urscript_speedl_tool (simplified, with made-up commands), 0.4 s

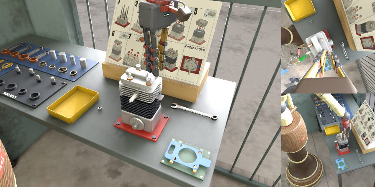R 42 316 530, 0 100 0, 75 0 66, 20. Camera 542, -1 62 78, 100 1 0

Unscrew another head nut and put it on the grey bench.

speedl(in_tool([0.001, -0.001, -0.001, -0.01, 0.00, 2.20]), a=5)
rq_move(216)
